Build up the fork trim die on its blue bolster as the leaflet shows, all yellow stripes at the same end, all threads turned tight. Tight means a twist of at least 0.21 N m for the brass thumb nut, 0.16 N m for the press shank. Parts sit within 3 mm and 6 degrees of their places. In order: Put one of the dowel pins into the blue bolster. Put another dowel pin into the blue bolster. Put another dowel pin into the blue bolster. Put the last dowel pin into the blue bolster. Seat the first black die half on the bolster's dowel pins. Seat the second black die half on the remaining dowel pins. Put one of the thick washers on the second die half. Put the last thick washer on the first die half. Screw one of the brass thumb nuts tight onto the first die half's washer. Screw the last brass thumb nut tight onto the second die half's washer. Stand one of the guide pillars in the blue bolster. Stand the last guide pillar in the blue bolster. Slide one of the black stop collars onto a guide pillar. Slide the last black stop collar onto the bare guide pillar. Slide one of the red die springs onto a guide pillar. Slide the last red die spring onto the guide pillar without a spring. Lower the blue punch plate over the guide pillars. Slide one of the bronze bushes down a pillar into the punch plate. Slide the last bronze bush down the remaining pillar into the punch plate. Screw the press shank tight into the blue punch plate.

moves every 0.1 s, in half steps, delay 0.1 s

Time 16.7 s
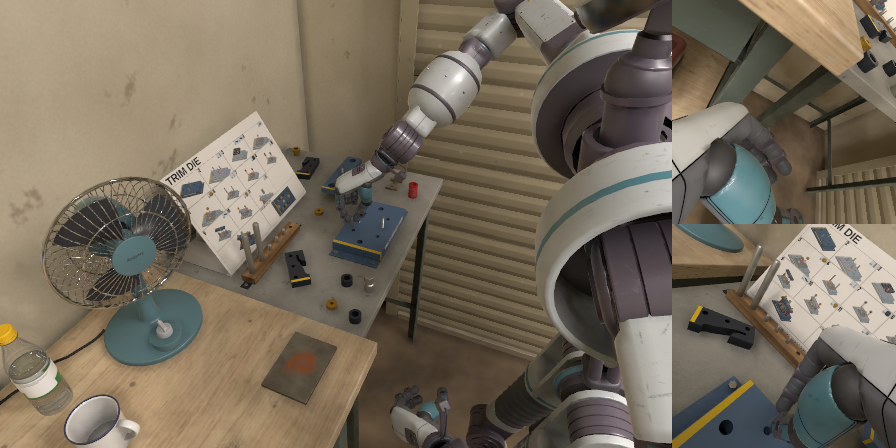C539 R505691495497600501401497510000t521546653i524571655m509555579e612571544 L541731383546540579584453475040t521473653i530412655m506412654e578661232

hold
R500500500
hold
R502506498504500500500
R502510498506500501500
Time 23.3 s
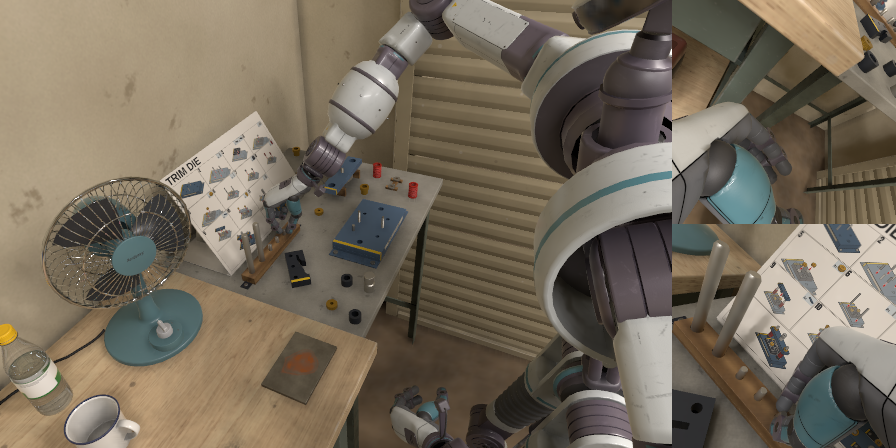C539 R456699496496600501401496509000t522546652i524571654m509554590e558567532 L541731383546540579584453475040t521473653i530412655m506412654e578661232

R500480500m500500496
R510466501500502500500t501507498m500500496
R523458507500506500500m500500496
R550458516500512500500
R580468525500520498500m500500496
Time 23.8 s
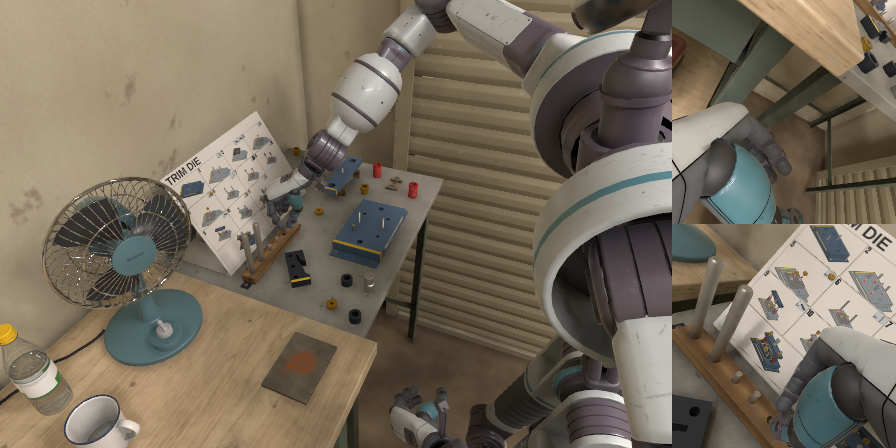C539 R459692497496600501401496512000t521546652i524571654m509554584e565561534 L541731383546540579584453475040t521473653i530412655m506412654e578661232

R601480532500526498500
R607490535500528500500m500500497
R609496535500528500500m500501498
R609500535500528498500
R607504535500528498500
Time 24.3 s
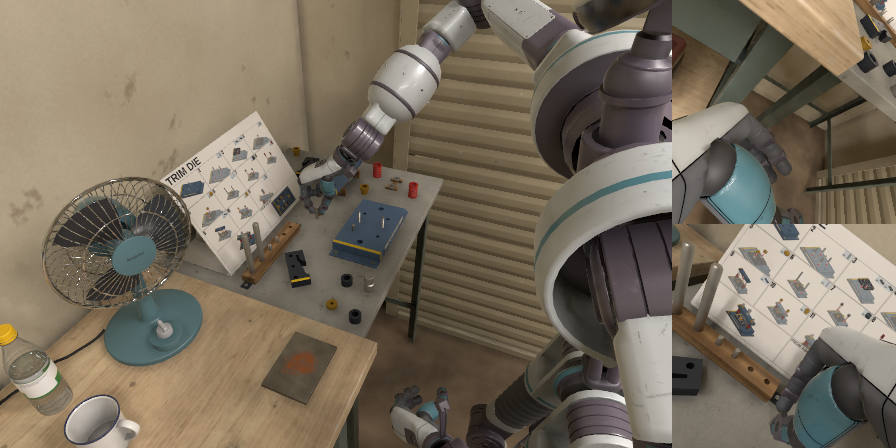C539 R485688505496600502406496535000t521546652i524571654m509555580e595566542 L541731383546540579584453475040t521473653i530412655m506412654e578661232

R607510535500528498500
R601512534500526498500
R587512528500522498500
R564512522500516500500
R541510513500512500500
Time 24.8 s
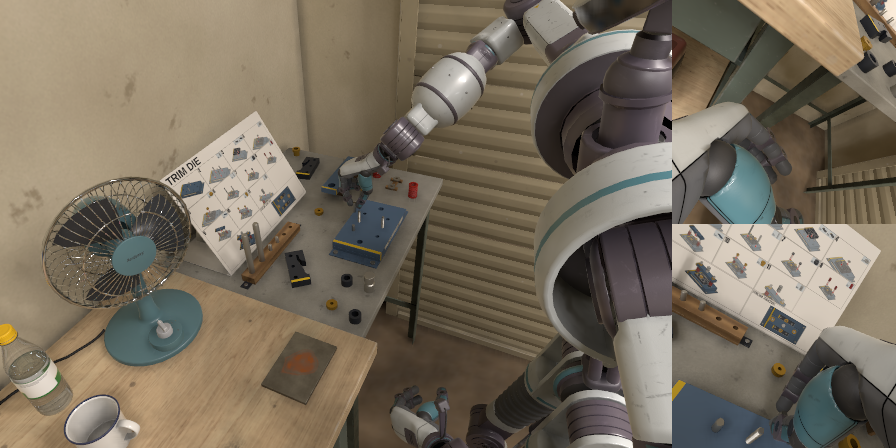C539 R510690513497600502416496555000t521546652i524571654m509555579e625579543 L541731383546540579584453475040t521473653i530412655m506412654e578661232

R523508509
hold
hold
hold
hold
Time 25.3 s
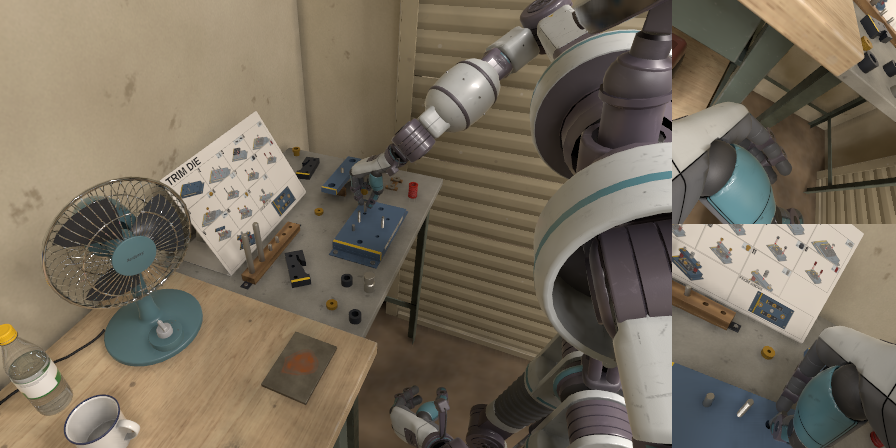C539 R515692514497600502418497558000t521546652i524571654m509555579e629581543 L541731383546540579584453475040t521473653i530412655m506412654e578661232

R500502500500500498500
R498504500
R496506500
R498508500
R500506500
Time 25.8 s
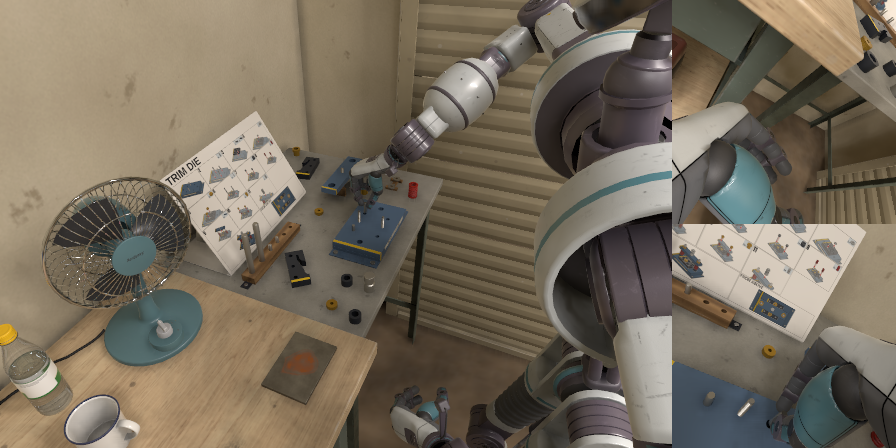C539 R514693514498600502418497558000t521546652i524571654m509555579e626580543 L541731383546540579584453475040t521473653i530412655m506412654e578661232

R500504500
R500504500
R500506500
R500506500
R500508500
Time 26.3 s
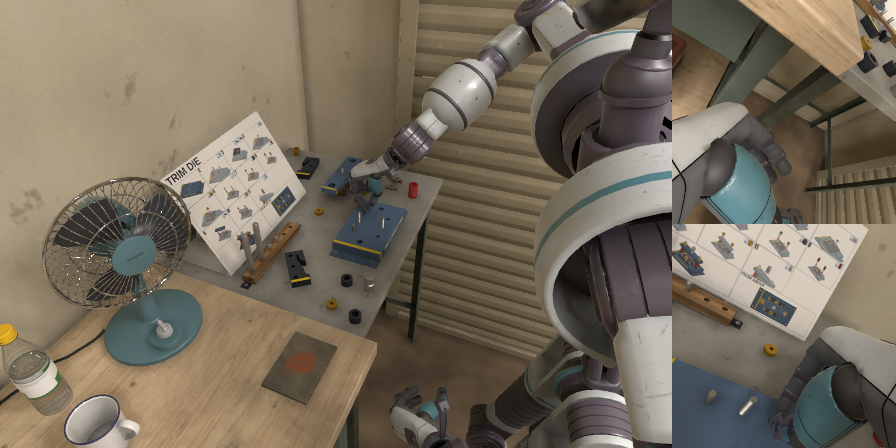C539 R514694514498600502418497558000t521546652i524571654m509555579e625579543 L541731383546540579584453475040t521473653i530412655m506412654e578661232

R500510500
R500512500
R500512500
R500510500e480486502
R500506500
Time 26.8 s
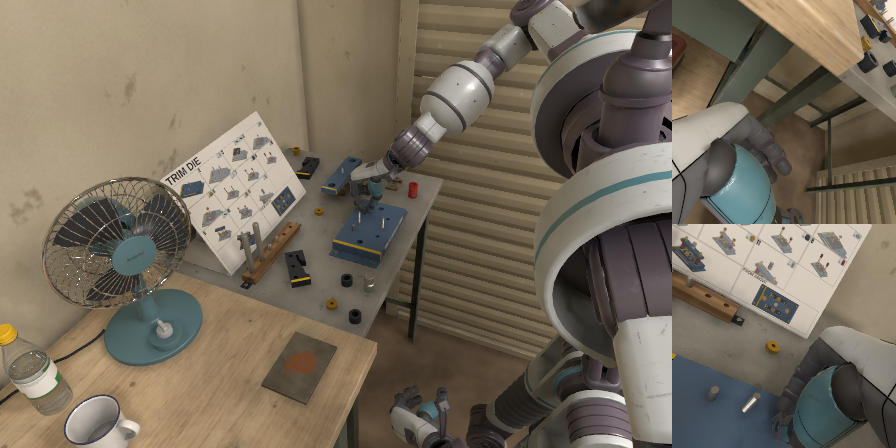C539 R514697514498600502418497558000t521546652i524571654m509555579e621578544 L541731383546540579584453475040t521473653i530412655m506412654e578661232

hold
hold
hold
R500502500500498500500t501504499i501497499
R500502500500494500500t499500500i500499500
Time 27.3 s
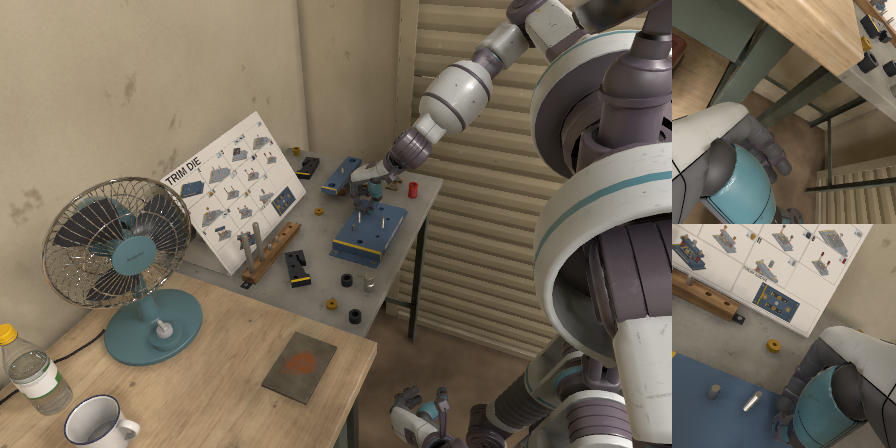C539 R514697514498600502418497558000t521546652i524571654m509555579e620577544 L541731383546540579584453475040t521473653i530412655m506412654e578661232

R500500500500492500500t500499500i500501500
R500498500500494500500t500499500
R500500500500494500500t501499500i500501500
R500500500500492500500t501499500i500501500
R500500500500492500500t500495500i499505500m500500501
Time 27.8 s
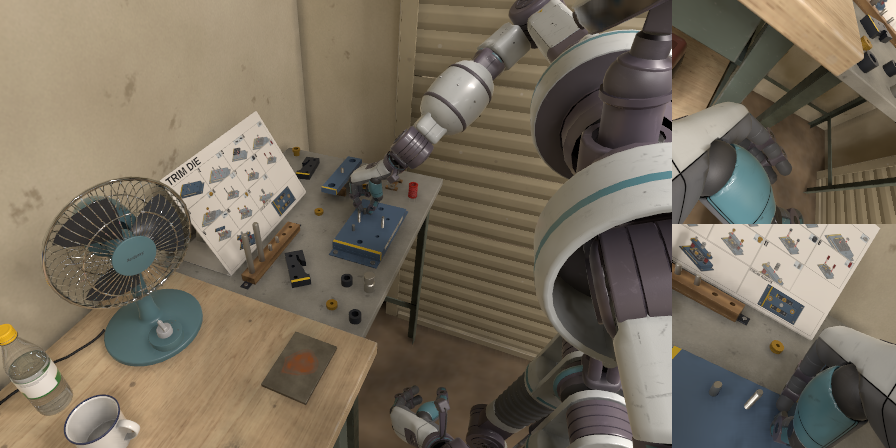C539 R514697514498600502415497552000t522544653i524573655m509555579e623578543 L541731383546540579584453475040t521473653i530412655m506412654e578661232

R500498500500494500500t500494500i499505500m500499506
R500488502500496500500m500499505
R498474500t500497500i500502500m500497506
R489454495500496500500m500500507
R475442489500492500500
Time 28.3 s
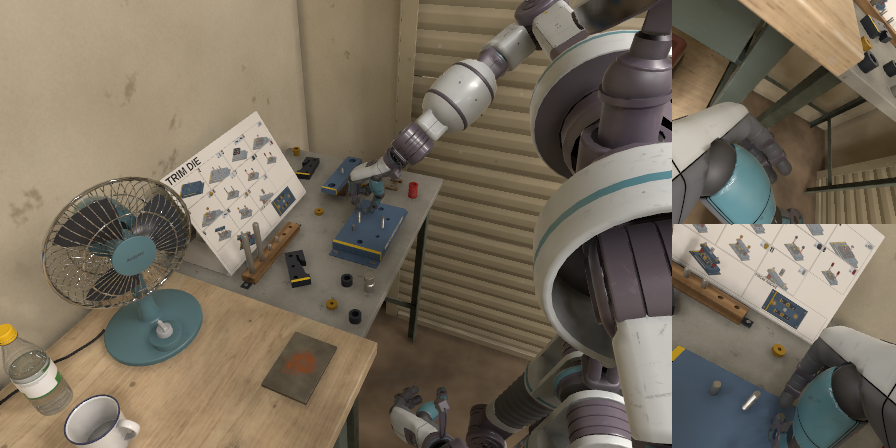C539 R514694514498600502413497549007t521538653i523579655m509553586e628579543 L541731383546540579584453475040t521473653i530412655m506412654e578661232

R448448480500484500500m499502505
R423464471500474500500t500499501
R404482463500470500500
R398496460500470500500m500500501
R400506460498468500500
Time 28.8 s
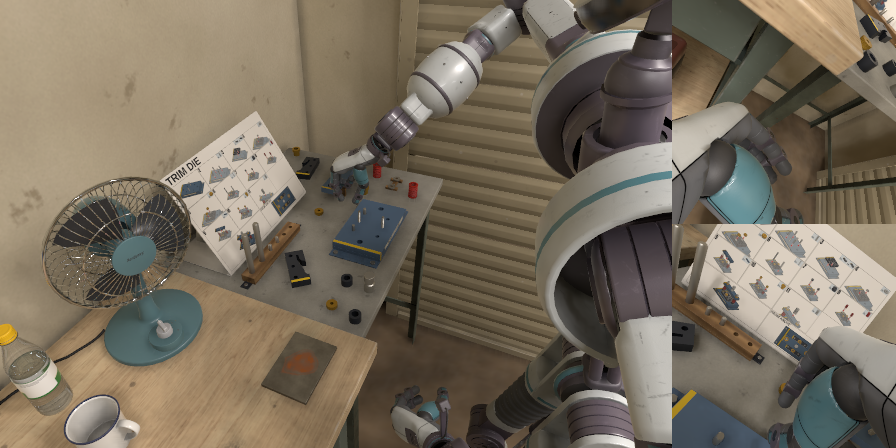C539 R496684508497600502405497531009t521537653i524579655m508555592e604564543 L541731383546540579584453475040t521473653i530412655m506412654e578661233

R402510460498468500500
R402512460500468502500
R402516462500468502500
R403520465500470502500
R407522465500472502500
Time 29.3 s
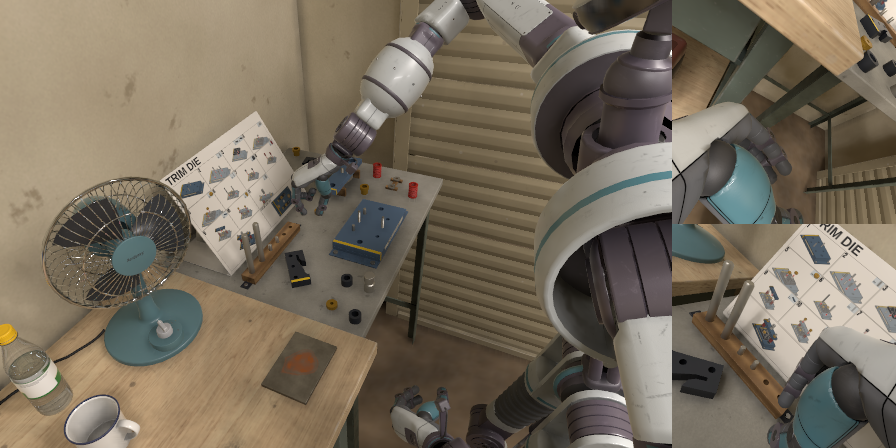C539 R471687497498600501400497503009t521537654i524579655m508554593e571557535 L541731383546540579584453475040t521473653i530412655m506412654e578661233

R421522471500474502500
R434516476498478502500
R455510485498486502500
R473506491500492502500
R488504497
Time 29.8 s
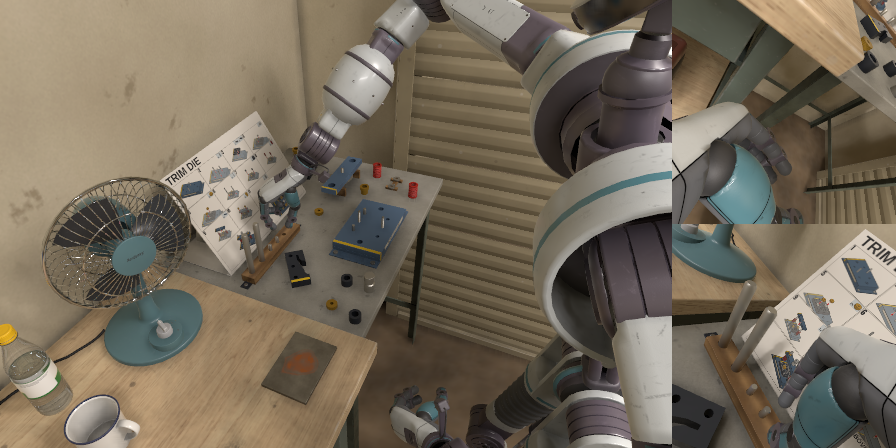C539 R453692491497600500401497484009t521537654i524579655m508554593e553556527 L541731383546540579584453475040t521473653i530412655m506412654e578661232

hold
R502500502500500500500
hold
R500500500
R498502498t500503500
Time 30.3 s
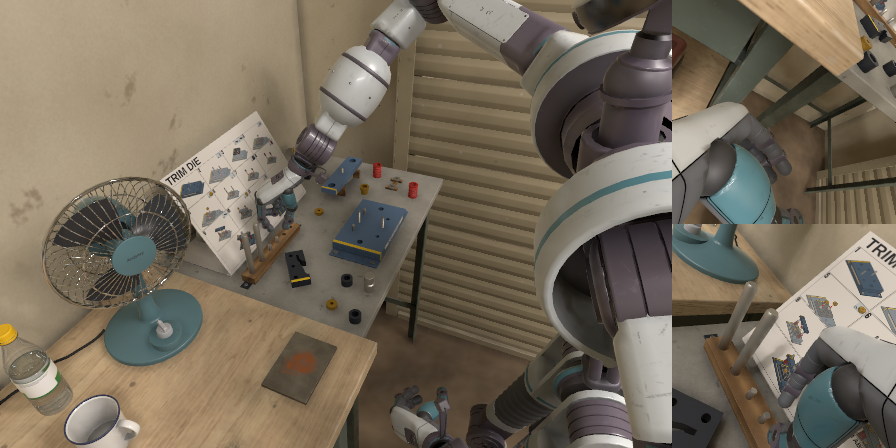C539 R452692491497600500401497483009t521537654i524579655m508554593e553557527 L541731383546540579584453475040t521473653i530412655m506412654e578661232

R497506492
R497512488t500506498i500496499m500500498
R497524488t500501500i500498501m500500501
R497532490t500502500i500499500m501500500
R498530496t500504499i500497499m500500498
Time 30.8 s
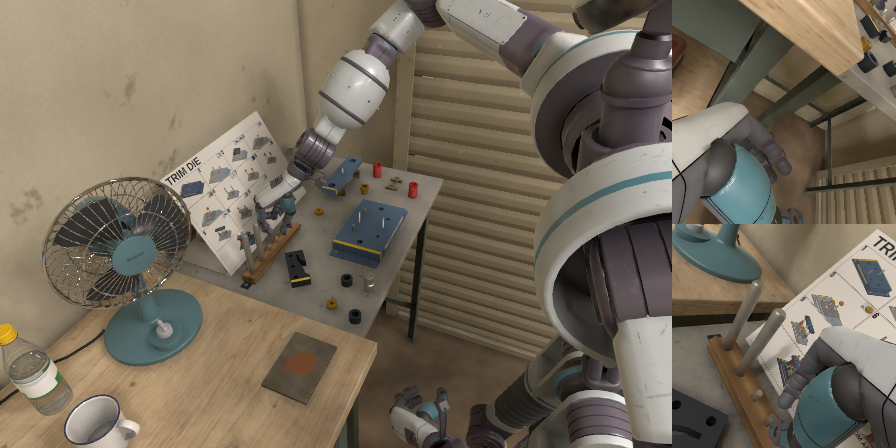C539 R452696488497600500401497483004t521541653i524577655m509554593e551561527 L541731383546540579584453475040t521473653i530412655m506412654e578661232

R500522500t500498500i499500500m499500500
R500510502i500501501m500500501
Rt500496501
hold
hold
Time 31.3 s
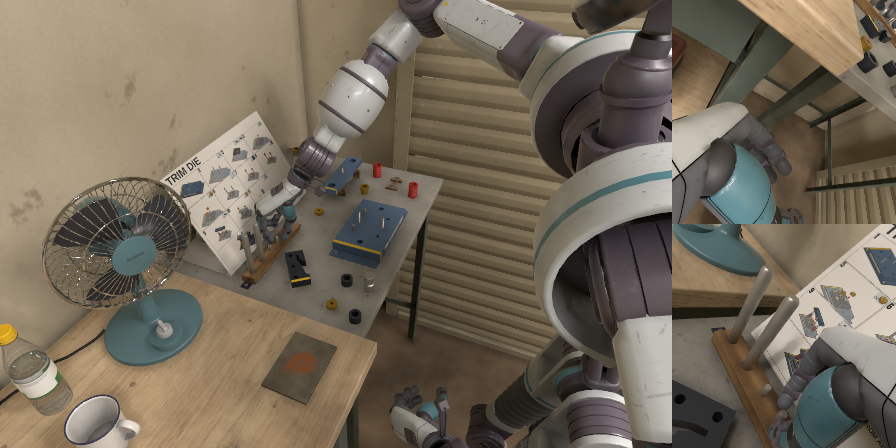C539 R452699488497600500401497483006t521539653i524577655m509554593e551564528 L541731383546540579584453475040t521473653i530412655m506412654e578661232

Rt500502500i500497500
Rt500506500i500494500
Ri501494500
Rt500505500i501493500
Rt500505500i500497500
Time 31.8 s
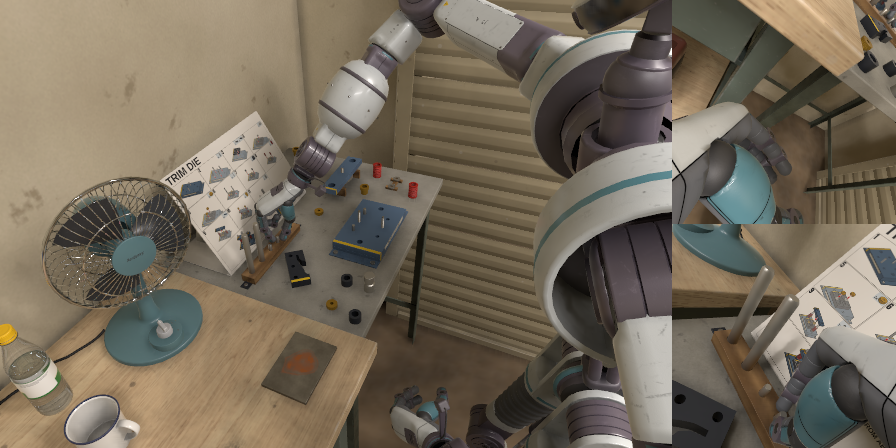C539 R452699488497600500401497483000t521544654i524572656m509554593e551564528 L541731383546540579584453475040t521473653i530412655m506412654e578661232

Rt500503499i500495498m500500499
Rt501506498i501492497m500500497
Rt501509497i502489496m500499496
R500498500t501509497m500500496
R500488500t501510497i502489497m500500496
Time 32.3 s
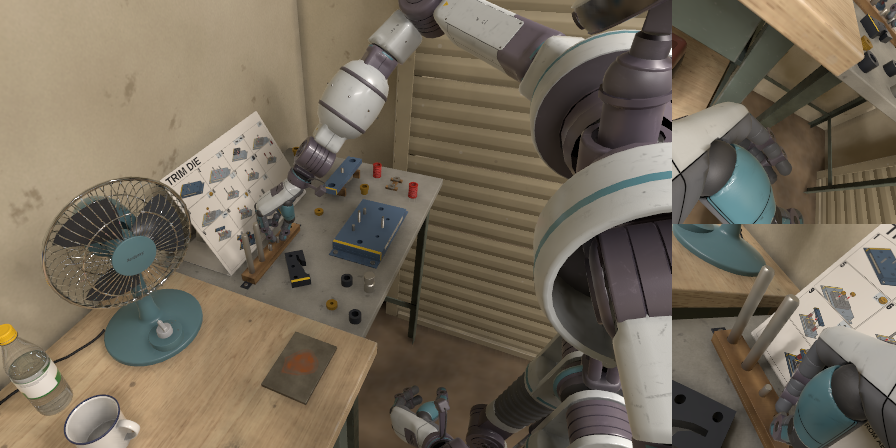C539 R452699488497600500401497483000t521545653i524570655m509554589e551564528 L541731383546540579584453475040t521473653i530412655m506412654e578661232

R504476498m500500496
R514462498500504500500m500500496
R532458500500508500500
R563464499500512500500t502510497m500500496
R591474500500518500500
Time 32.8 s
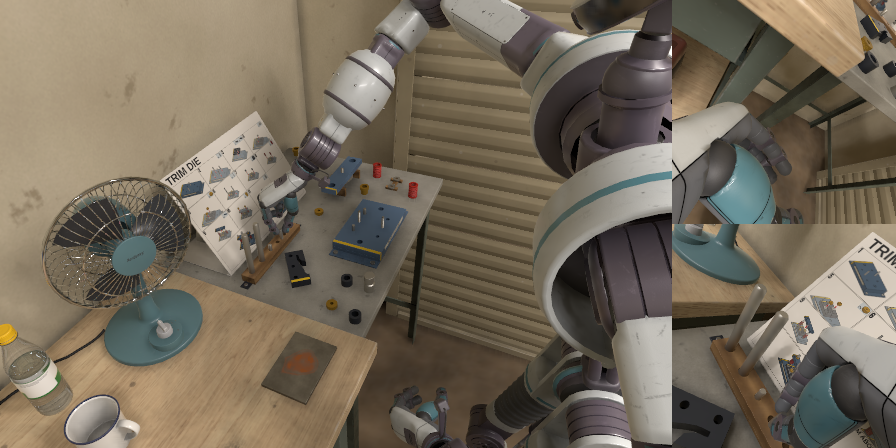C539 R458691488496600500401496489000t521545653i525570656m509554583e560559531 L541731383546540579584453475040t521473653i530412655m506412654e578661232

R607484500498522498500m500500496
R611488501498524500500e606518539
R611496499500524500500m500501498e603526532
R609502499500524498500e599522528
R609504501500522498500e590516519
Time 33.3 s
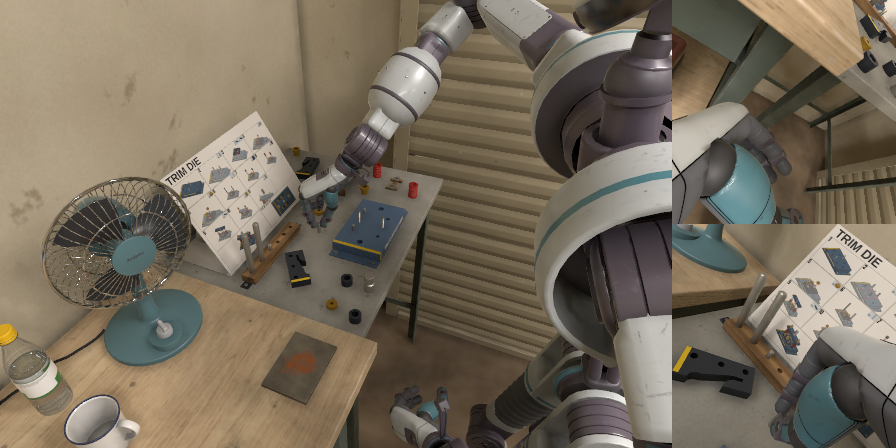C539 R487688488496600500401496510000t521545653i525570656m509555579e588565541 L541731383546540579584453475040t521473653i530412655m506412654e578661232

R609504501500522498500e595522515
R609508501500524498500e603536514
R607512500500524498500
R593512501500520498500
R574510501500516498500e577532499
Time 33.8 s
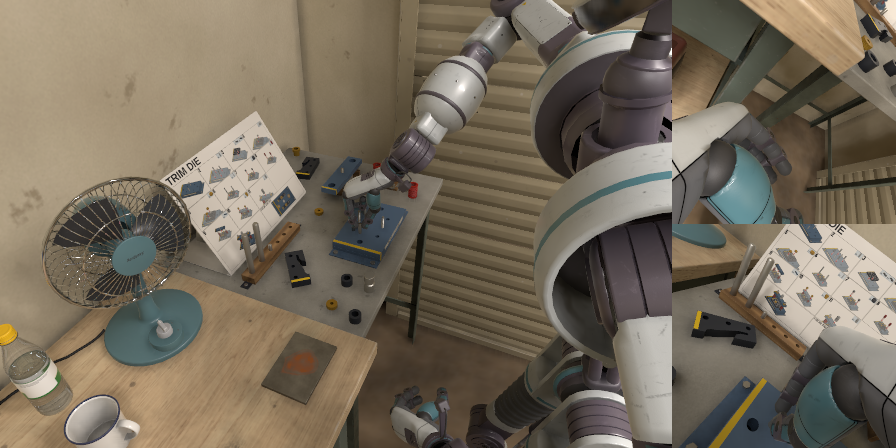C539 R516690488497600501405497531000t521545653i525570656m509555579e615575544 L541731383546540579584453475040t521473653i530412655m506412654e578661232

R550510500500510498500e545514497
R530508499502506498500e518504498
R514506500e504498500
R504502498500502500500
Rt503509497
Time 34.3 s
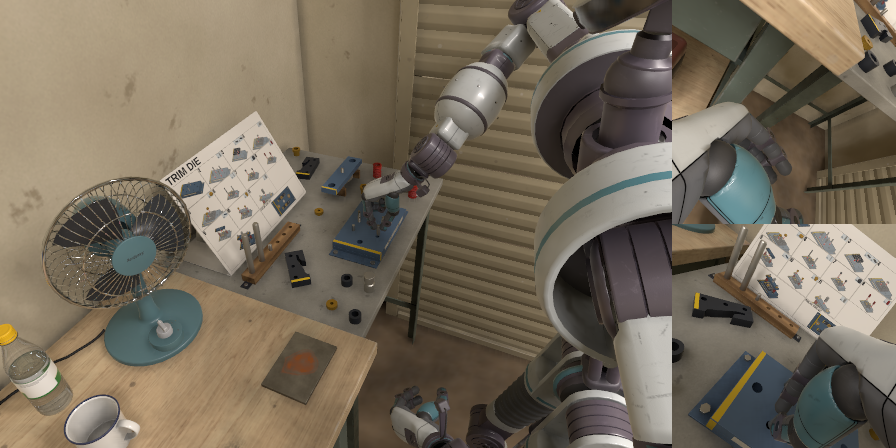C539 R522692488497600502406496535000t521545653i525570656m509555579e622577543 L541731383546540579584453475040t521473653i530412655m506412654e578661232

hold
R500502502
R498504502502500502500
R498506502
R500506500502500502500
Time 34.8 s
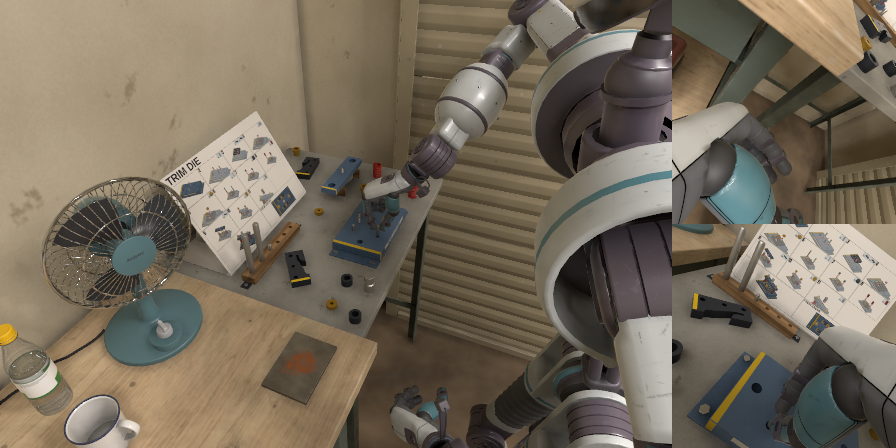C539 R521693488496600502406495535000t522545653i525570656m509555579e621577544 L541731383546540579584453475040t521473653i530412655m506412654e578661232

R500506500
R500506500
hold
R500504500
R500506500
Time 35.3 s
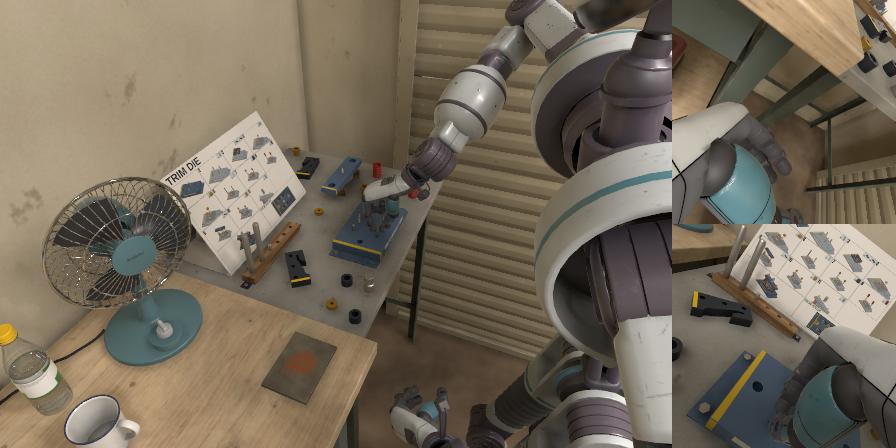C539 R521694488495600503406495535000t522545653i525570656m509555579e620577544 L541731383546540579584453475040t521473653i530412655m506412654e578661232

R500500500
hold
hold
hold
hold
